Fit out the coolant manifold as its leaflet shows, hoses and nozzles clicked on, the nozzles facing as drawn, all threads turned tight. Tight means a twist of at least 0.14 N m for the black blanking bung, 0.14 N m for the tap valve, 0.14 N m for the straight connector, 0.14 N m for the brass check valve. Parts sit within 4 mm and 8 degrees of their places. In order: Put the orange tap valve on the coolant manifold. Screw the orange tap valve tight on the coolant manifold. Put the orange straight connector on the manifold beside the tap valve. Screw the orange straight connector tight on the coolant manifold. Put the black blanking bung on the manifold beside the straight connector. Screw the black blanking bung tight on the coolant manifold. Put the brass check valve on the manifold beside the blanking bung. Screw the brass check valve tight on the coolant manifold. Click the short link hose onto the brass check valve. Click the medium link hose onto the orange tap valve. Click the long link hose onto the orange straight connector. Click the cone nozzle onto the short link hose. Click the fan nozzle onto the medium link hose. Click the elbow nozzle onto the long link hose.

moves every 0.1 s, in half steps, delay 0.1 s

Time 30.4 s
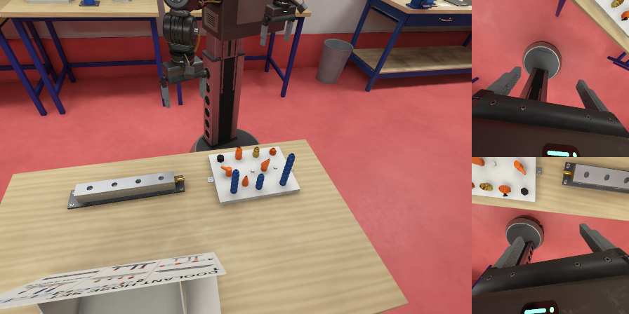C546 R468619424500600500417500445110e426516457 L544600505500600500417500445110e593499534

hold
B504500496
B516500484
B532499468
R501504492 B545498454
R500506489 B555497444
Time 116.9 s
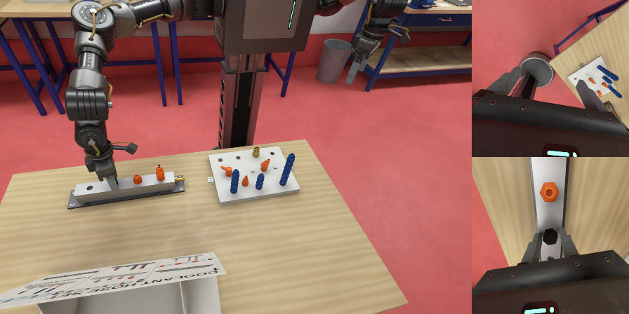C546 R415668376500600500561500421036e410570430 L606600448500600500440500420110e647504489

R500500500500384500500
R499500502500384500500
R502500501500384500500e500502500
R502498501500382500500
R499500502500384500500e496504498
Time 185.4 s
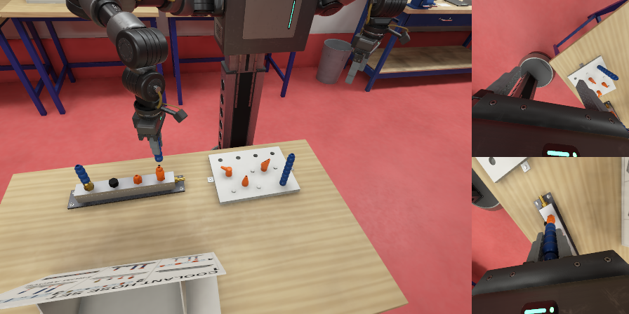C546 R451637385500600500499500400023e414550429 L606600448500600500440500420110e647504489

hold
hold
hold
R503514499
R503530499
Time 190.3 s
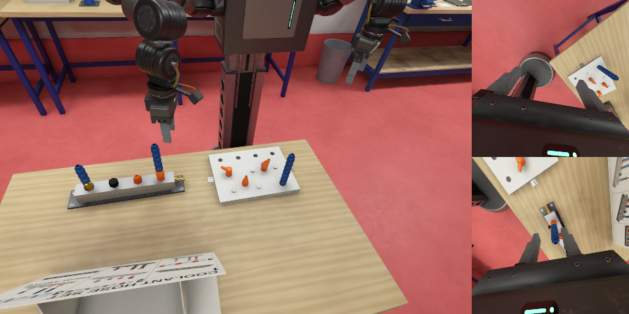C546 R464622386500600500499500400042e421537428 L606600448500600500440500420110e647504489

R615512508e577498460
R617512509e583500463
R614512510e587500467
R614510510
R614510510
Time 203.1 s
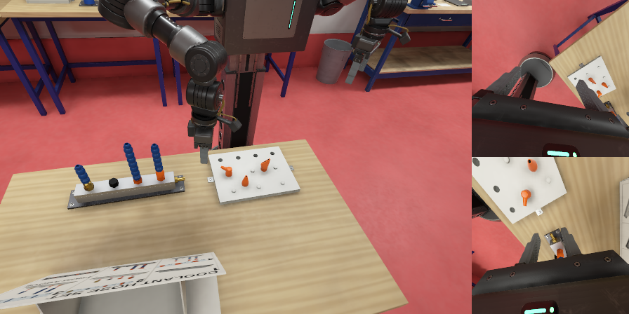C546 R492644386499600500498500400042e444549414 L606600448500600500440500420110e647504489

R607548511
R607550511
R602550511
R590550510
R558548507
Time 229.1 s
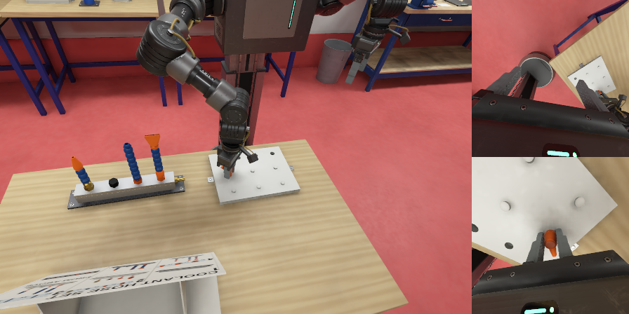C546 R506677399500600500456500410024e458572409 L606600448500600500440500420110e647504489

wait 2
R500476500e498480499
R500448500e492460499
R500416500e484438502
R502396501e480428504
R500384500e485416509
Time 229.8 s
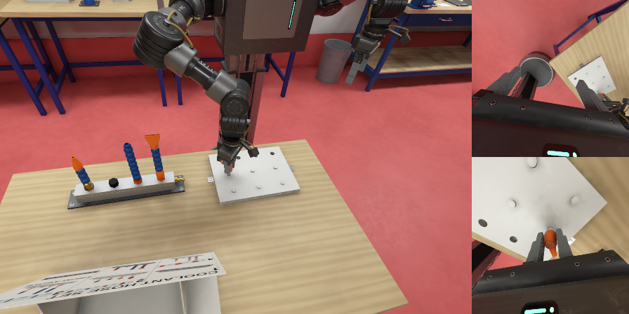C546 R506665399500600499456499410024e455561409 L606600448500600500440500420110e647504489

R498384499502500501500
R490382498502504501500
R478384495502508501500
R454396490502514501500
R433408483500522500500e437442533
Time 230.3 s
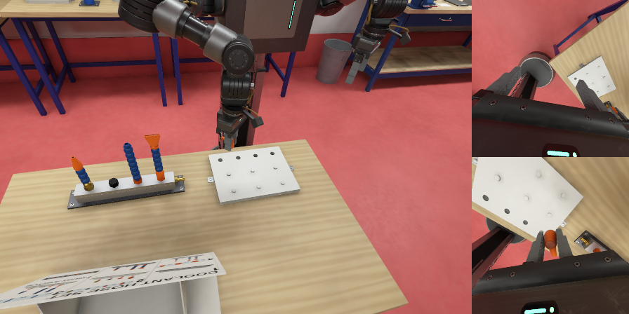C546 R504636398500600500453500412024e448542414 L606600448500600500440500420110e647504489

R413430478500530500500e429442540
R400448474500534500500e426456543
R392464473502536501500e422480542
R391474470502538501500e426498537
R389478469500538500500e431504537
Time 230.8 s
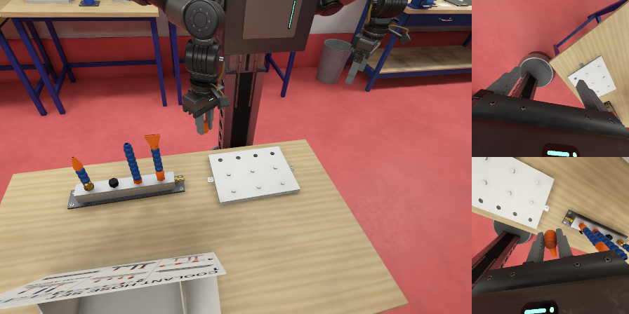C546 R480621393501600500431501428024e429534424 L606600448500600500440500420110e647504489

R384478470499538502500e434504538
R385478472499538502500e445494539
R387478473499538502500e458488536
R388476471499538502500e464492530
R392480471499538502500e467502525
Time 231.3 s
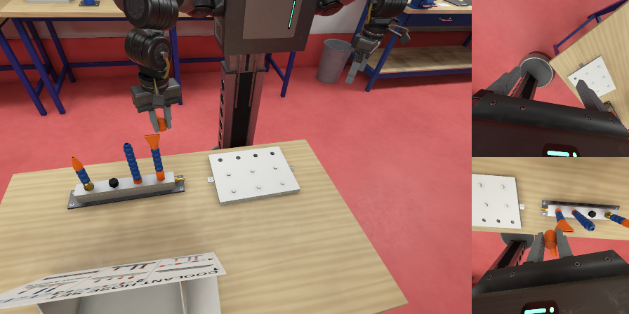C546 R452616386500600500411500454024e415534434 L606600448500600500440500420110e647504489

R406496475499532502500e476510515
R426516480499526502500e483516508
R455532488499516502500
R478538495
R495528498500502500500
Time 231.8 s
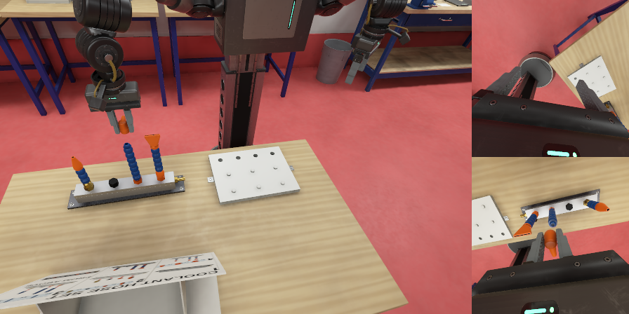C546 R433617381500600500403500475024e411536436 L606600448500600500440500420110e647504489

hold
hold
hold
R502512501
R503526499
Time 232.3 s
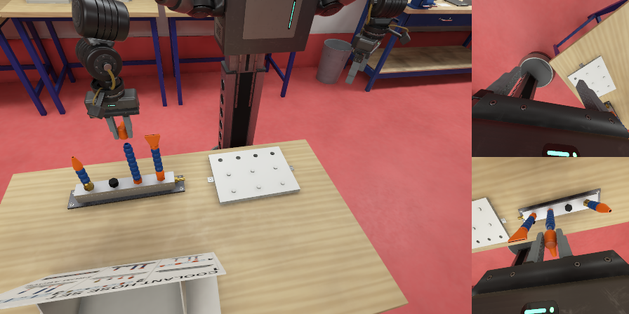C546 R432621381500600500403500476024e410538436 L606600448500600500440500420110e647504489

R503532499
R501528498
R500522500
R499516502
R501508503
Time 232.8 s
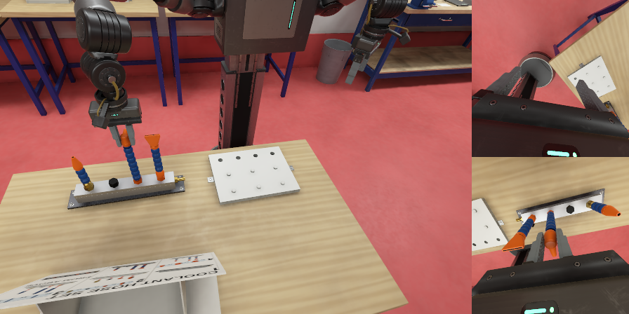C546 R433628380500600500403500476024e410542435 L606600448500600500440500420110e647504489

R502504501
hold
hold
R502510501
R502516501
R502522501
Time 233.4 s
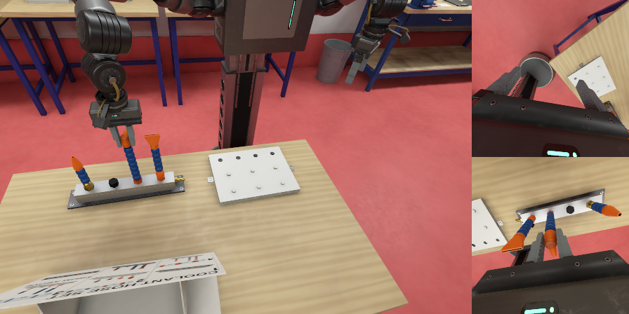C546 R433628380500600500403500476024e410542434 L606600448500600500440500420110e647504489

R500526500
hold
hold
hold
R500508500
R500498500
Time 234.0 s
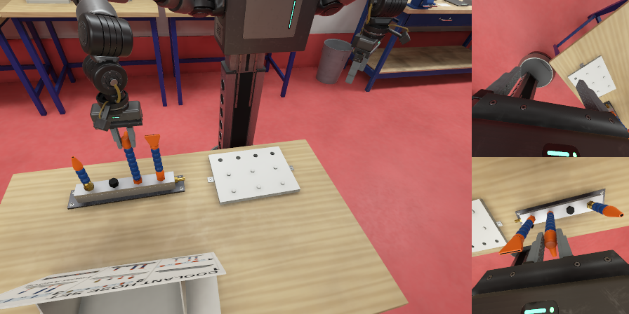C546 R433629380500600499403499476024e410543434 L606600449500600500440500420110e647504489

R502496501
hold
hold
hold
R502496501
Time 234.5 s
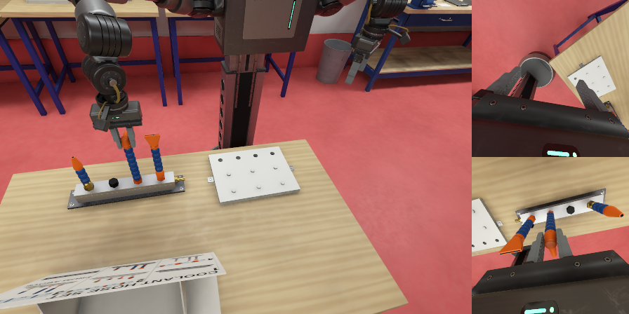C546 R433629380500600500403500476024e410543434 L606600448500600500440500420110e647504489

R502496501500500500518
hold
hold
hold
hold
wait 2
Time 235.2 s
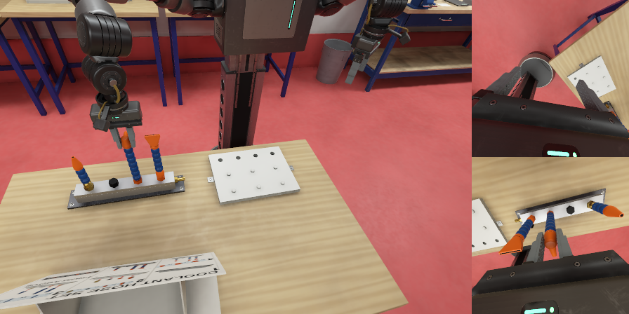C546 R433629380500600500403500476032e410543434 L606600448500600500440500420110e647504489

hold
hold
hold
hold
R500478500
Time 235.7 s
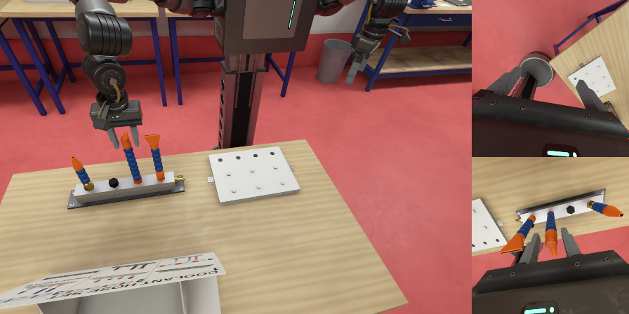C546 R433629380500600500403500476042e410543434 L606600448500600500440500420110e647504489

R502456501e504472506
R504432502
R507426508500498500538
R525434518
R544452533
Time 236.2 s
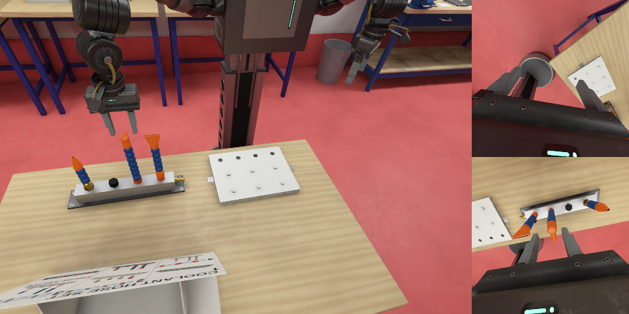C546 R434616381500600500403500475051e411537436 L606600448500600500440500420110e647504489

R564468547e506468511
R577478557e511464509
R579484558e513470506
R574486555
R558490542
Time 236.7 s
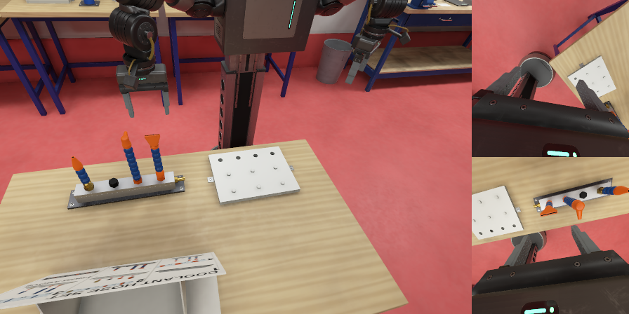C546 R451609393499600499403499475080e412529439 L606600448500600500440500420110e647504489

R540494529
R520498514
hold
hold
hold
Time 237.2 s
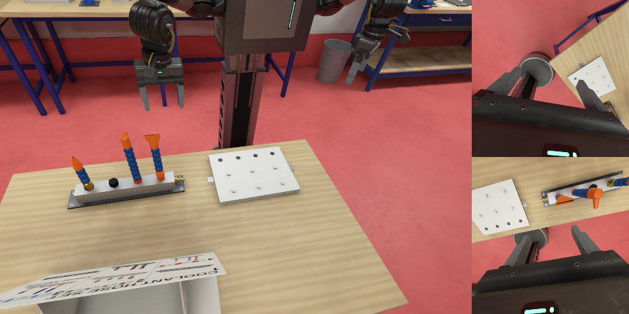C546 R458608398500600500403500475080e414528439 L606600448500600500440500420110e647504489

hold
hold
hold
hold
hold
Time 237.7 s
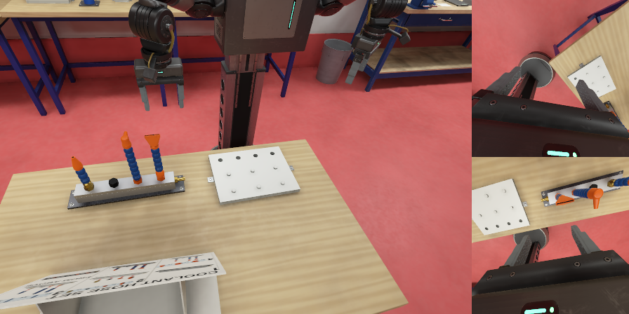C546 R458608398500600500403500475080e413528439 L606600448500600500440500420110e647504489

hold
hold
hold
hold
hold
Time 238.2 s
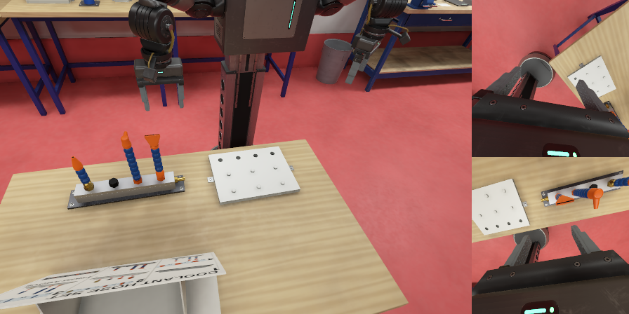C546 R458608398500600500403500475080e413528439 L606600448500600500440500420110e647504489

done
